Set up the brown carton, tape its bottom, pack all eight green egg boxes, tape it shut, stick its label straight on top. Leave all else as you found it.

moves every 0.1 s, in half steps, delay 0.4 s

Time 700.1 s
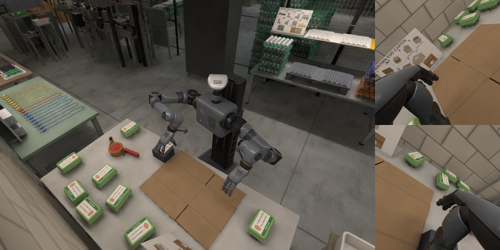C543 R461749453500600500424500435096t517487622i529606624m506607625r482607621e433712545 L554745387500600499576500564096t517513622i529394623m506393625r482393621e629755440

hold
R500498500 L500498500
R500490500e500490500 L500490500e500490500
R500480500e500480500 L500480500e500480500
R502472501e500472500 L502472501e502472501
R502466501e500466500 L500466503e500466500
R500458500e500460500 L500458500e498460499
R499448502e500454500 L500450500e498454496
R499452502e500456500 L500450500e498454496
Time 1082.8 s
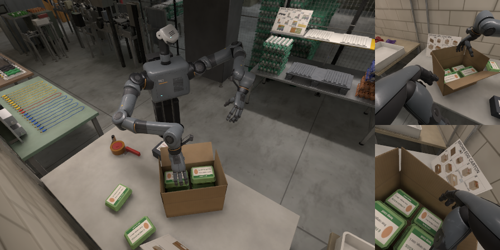C543 R486719393501595530514530406096t516474616i530619615m506620617r481620613e404678448 L553689472445583508493486599096t517513622i529395624m506393625r482393621e580639582

hold
hold
hold
hold
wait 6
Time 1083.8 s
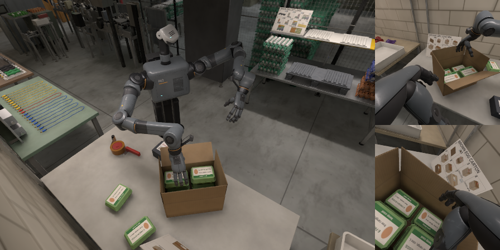C543 R487719393501595530514530406096t516474616i530619615m506620617r481620613e404678448 L553689472445583508493486599096t517513622i529395624m506393625r482393621e580639582

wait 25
R478500499503492500500t500496497i500504497m500504497r500504497
R457498497506484499500e465490503
R443478499510476497500m500503498r500503498
R438454503514470495500
R434436508512468494500
R433428509509468492500
R427432507506468489500
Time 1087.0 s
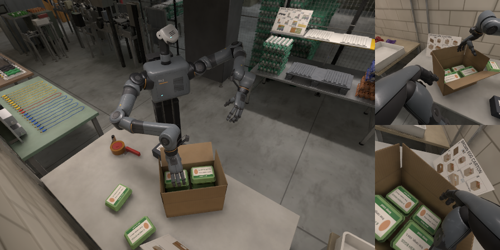C543 R481718392498594533522532408096t516471614i531622613m506623614r480623611e401678448 L553689472445583508493486599096t517513622i529395624m506393625r482393621e580639582

R415446503504468488500
R404470498501470488500
R398494493498472489500
R398516488498476489500
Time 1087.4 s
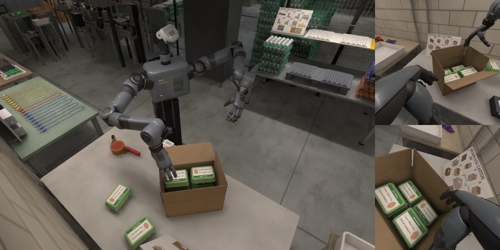C543 R466705394495592539545537418096t516470613i531623612m506624614r480623610e390672450 L553689472445583508493486599096t517513622i529395624m506393625r482393621e580639582

R404528485497480490500
R409540484494484491500e456498532
R412548484494486491500
R413552482493486492500
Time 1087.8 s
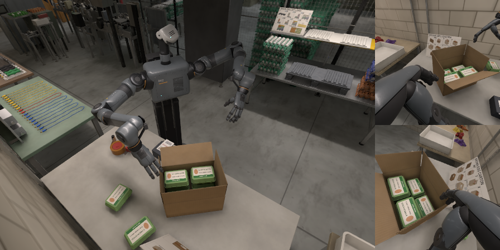C543 R446700393495593537565531431096t516470613i531623612m506624614r480623610e376669456 L553688472445583508493486599096t517513622i529395624m506393625r482393621e580639582

R416556482493486492500
R419562481493488492500
R422566484492490494500
R425566483489490494500
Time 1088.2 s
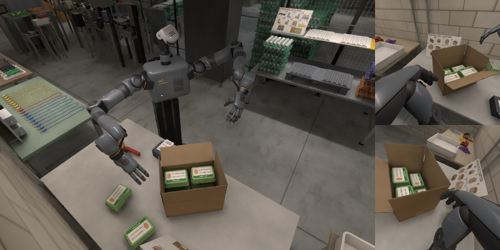C543 R426709389498594533575524438096t516470613i531623612m506624614r480623610e366670463 L553689472445583508493486599096t517513622i529395624m506393625r482393621e580639582

R428568483489488494500
R430572482488488493500
R432576484488490493500
R436578484485490494500
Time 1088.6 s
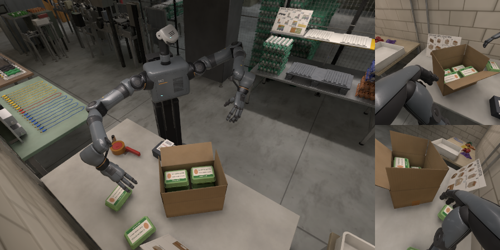C543 R409723384501596528582515444096t516470613i531623612m506624614r480623610e363674467 L553688472445583508493486599096t517513622i529395624m506393625r482393621e580639582

R444576485482488494500
R459564491484488495500
R478546496485492496500
R491524498491496498500
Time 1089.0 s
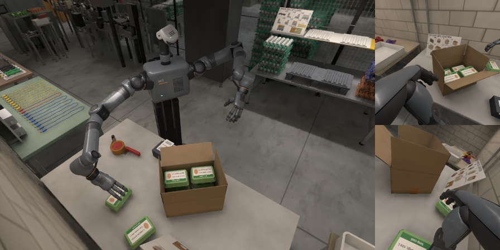C543 R394739380505598519587505450096t516470613i531623612m506624614r480623610e364680468 L553688472445583508493486599096t517513622i529395624m506393625r482393621e580639582

hold
R500498500
R500500500499500502500
hold
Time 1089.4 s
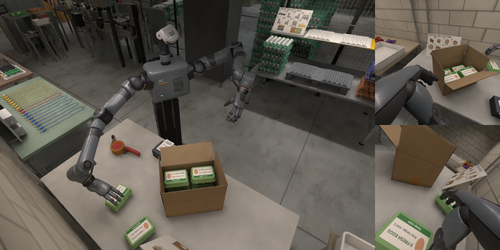C543 R386751378508599508590496457096t516470613i531623612m506624614r480623611e368686467 L553689472445583508493486599096t517513622i529395624m506393625r482393621e580639582

hold
hold
hold
hold
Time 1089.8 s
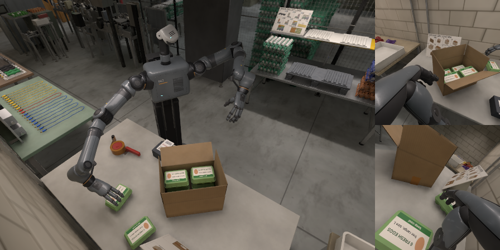C543 R386752378508599507590496457096t516470613i531623612m506624614r480623610e368687467 L553689472445583508493486599096t517513622i529395624m506393625r482393621e580639582

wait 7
R501520516
R501542528500502500500e481512526
R502552534e479514527
R501552531
R501558521
R501560508
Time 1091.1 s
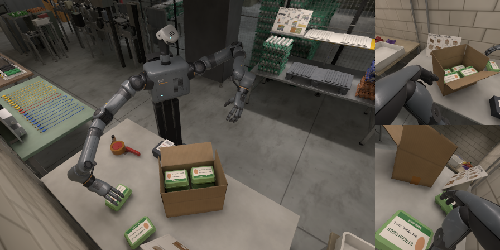C543 R386753379507599507590496457096t516470613i531623612m506624614r480623610e367688468 L553689472445583508493486599096t517513622i529395624m506393625r482393621e580639582

R500562500
R501558498
R500538500
hold
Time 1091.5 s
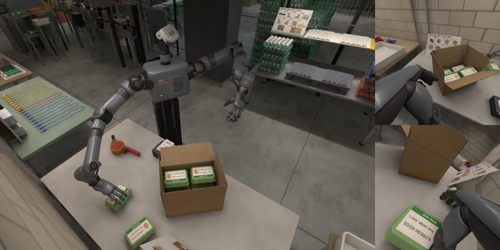C543 R386765385508599507590496456096t516470613i531623612m506624614r480623610e365691473 L553688473445583508493486599096t517513622i529395624m506393625r482393621e580639582

hold
Rt500502502i500498502m500497502r500497502
Rt501509505i499492506m500491506r501491506
Rt501513506i499488508m500488508r501488508
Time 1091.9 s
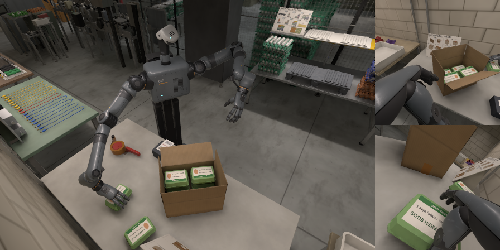C543 R387776385508599508590496456096t516470613i531623612m506624614r480623610e371696470 L553689472445583508493486599096t517513622i529395624m506393625r482393621e580639582

Ri499487508m500488508r501488508
Ri499488506m500488505r501488505
Rt500502501i499488505m500487503r501488503
Ri499489503m500488501r501488501
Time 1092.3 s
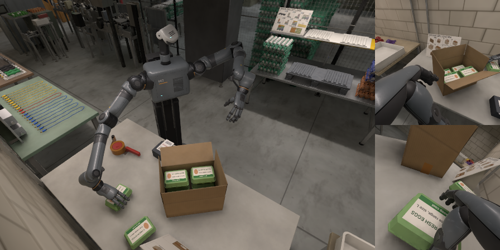C543 R386776385508599507590496456096t517472615i531620615m506621616r481620613e371696470 L553688472445583508493486599096t517513622i529395624m506393625r482393621e580639582

Rt499503501i499492501m500489500r501488500
Rt499507503i499490500m500488500r501488500
Rt499510504i499490500m500501500r500501500
Rt500510503i500495500r500504500
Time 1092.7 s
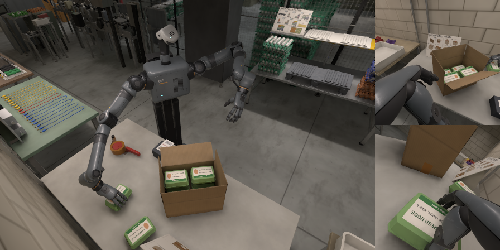C543 R386776385508599507590496456096t518484620i529605624m506605624r482604621e371696470 L553688472445583508493486599096t517513622i529395624m506393625r482393621e580639582

Rt500504501i500499500m500498500r500499500
Rt500514503i499491501m500491500r500498500
Rt501524503i499483501m500488499r500496500
Rt501528504i499482501r500496500
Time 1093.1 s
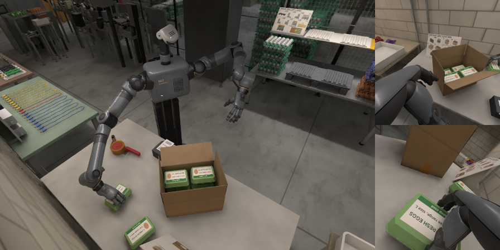C543 R387776385508599507590496456090t517487622i528593625m506594625r483593621e371696470 L553689472445583508493486599096t517513622i529395624m506393625r482393621e580639582

Rt501532504i498478499m500486499r500496500
Rt501533504r500496500
Rr500496500
Rr500496500
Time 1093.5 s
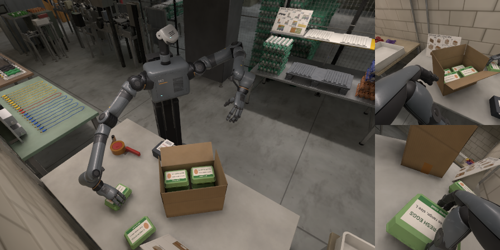C543 R386776385507599507590496456087t517489622i528592625m506593624r483593621e371696470 L553689472445583508493486599096t517513622i529395624m506393625r482393621e580639582

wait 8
R500476500
R501450498498502499500
R510418490498510499500
R524400485501516498500t502532504i499481499e457458520
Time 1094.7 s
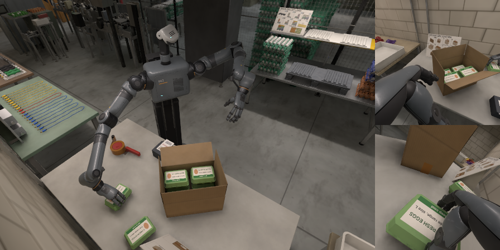C543 R387776385507599507590497456085t516489622i528591625m506591625r483591621e371696470 L553689472445583508493486599096t517513622i529395624m506393625r482393621e580639582

R537396478500516497500e468454509
R546402472498514499500
R551410469500512500500
R554412468500512500500
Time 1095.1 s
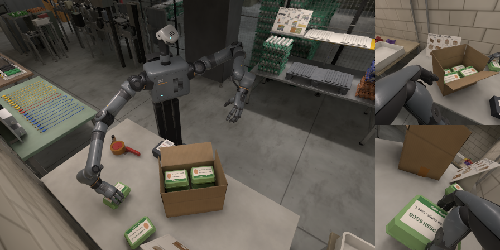C543 R388764384508599507587497452085t516489622i528591625m506591625r483591621e363690474 L553688472445583509493486599096t517513622i529395624m506393625r482393621e580639582

R557414468500512500500
R559414469501510498500
R563416470500510497500
R566420470498510499500t503532504r500496500
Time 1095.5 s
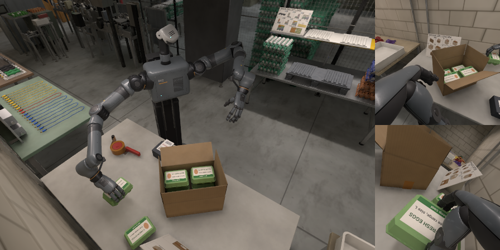C543 R396747378509599506583496444085t516489622i528591625m506591625r483591621e360684473 L553689472445583508493486599096t517513622i529395624m506393625r482393621e581639582

R567422471500510500500
R571422473500512500500e528474466
R575424474498512499500
R574426476498510499500
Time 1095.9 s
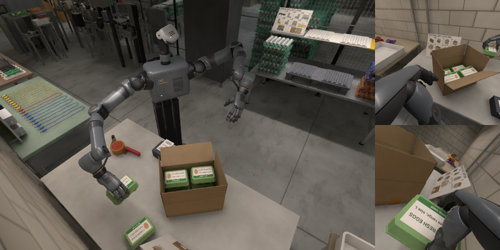C543 R409729371510599506577496437085t516489622i528591625m506591625r483591621e363679468 L553688472445583508493486599096t517513622i529395624m506393625r482393621e580639582

R577430478500510500500
R581432479500512500500
R586436482498512499500
R588438486498512499500
